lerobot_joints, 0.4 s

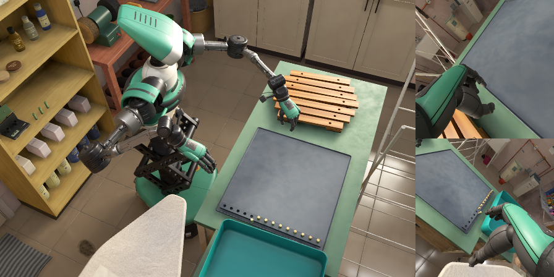R joints 106 110 -67 130 -85 82 -158, 347 -397 272, 0 0 -100, 100 0 0, 96, tips 15 -12 123, 21 106 124, 4 106 125, -12 107 122, -28 104 102. L joints 85 28 -79 77 69 -57 16, 627 35 84, 0 -1 -100, -83 56 -1, 25, tips 15 -19 125, 15 -75 126, 7 -44 74, -10 -40 66, -21 -39 60. Torso joints 263. Base. Camera 701 -1178 1449, -23 59 -77, 95 30 -6
{"right_j1.pos": 106.0, "right_j2.pos": 109.7, "right_j3.pos": -67.2, "right_j4.pos": 129.9, "right_j5.pos": -85.0, "right_j6.pos": 82.4, "right_j7.pos": -158.4, "right_grip.pos": 100, "right_thumb_x.pos": 15.0, "right_thumb_y.pos": -12.2, "right_thumb_z.pos": 123.0, "right_index_x.pos": 21.1, "right_index_y.pos": 105.7, "right_index_z.pos": 124.2, "right_middle_x.pos": 4.0, "right_middle_y.pos": 106.3, "right_middle_z.pos": 125.3, "right_ring_x.pos": -12.5, "right_ring_y.pos": 106.7, "right_ring_z.pos": 121.6, "right_little_x.pos": -28.1, "right_little_y.pos": 104.4, "right_little_z.pos": 102.2, "left_j1.pos": 84.6, "left_j2.pos": 27.9, "left_j3.pos": -78.7, "left_j4.pos": 77.4, "left_j5.pos": 69.2, "left_j6.pos": -57.1, "left_j7.pos": 16.4, "left_grip.pos": 26, "left_thumb_x.pos": 14.8, "left_thumb_y.pos": -18.9, "left_thumb_z.pos": 124.7, "left_index_x.pos": 14.5, "left_index_y.pos": -74.8, "left_index_z.pos": 125.9, "left_middle_x.pos": 6.5, "left_middle_y.pos": -43.6, "left_middle_z.pos": 74.2, "left_ring_x.pos": -9.5, "left_ring_y.pos": -40.2, "left_ring_z.pos": 65.6, "left_little_x.pos": -21.5, "left_little_y.pos": -38.7, "left_little_z.pos": 59.6, "t1.pos": 263.0, "forward.pos": 0.0, "left.pos": 0.0, "turn_left.pos": 0.0}

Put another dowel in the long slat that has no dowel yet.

{"right_j1.pos": 106.1, "right_j2.pos": 109.8, "right_j3.pos": -67.0, "right_j4.pos": 130.2, "right_j5.pos": -84.9, "right_j6.pos": 82.5, "right_j7.pos": -158.1, "right_grip.pos": 100, "right_thumb_x.pos": 14.9, "right_thumb_y.pos": -12.0, "right_thumb_z.pos": 123.1, "right_index_x.pos": 21.1, "right_index_y.pos": 105.6, "right_index_z.pos": 124.3, "right_middle_x.pos": 3.9, "right_middle_y.pos": 106.3, "right_middle_z.pos": 125.3, "right_ring_x.pos": -12.6, "right_ring_y.pos": 106.7, "right_ring_z.pos": 121.6, "right_little_x.pos": -28.2, "right_little_y.pos": 104.3, "right_little_z.pos": 102.2, "left_j1.pos": 84.6, "left_j2.pos": 28.2, "left_j3.pos": -78.7, "left_j4.pos": 77.7, "left_j5.pos": 69.2, "left_j6.pos": -57.1, "left_j7.pos": 16.5, "left_grip.pos": 26, "left_thumb_x.pos": 14.7, "left_thumb_y.pos": -19.7, "left_thumb_z.pos": 124.7, "left_index_x.pos": 14.4, "left_index_y.pos": -74.3, "left_index_z.pos": 125.9, "left_middle_x.pos": 6.5, "left_middle_y.pos": -43.6, "left_middle_z.pos": 73.6, "left_ring_x.pos": -9.5, "left_ring_y.pos": -40.2, "left_ring_z.pos": 65.6, "left_little_x.pos": -21.3, "left_little_y.pos": -38.7, "left_little_z.pos": 59.5, "t1.pos": 263.0, "forward.pos": -1.6, "left.pos": -99.3, "turn_left.pos": -10.3}
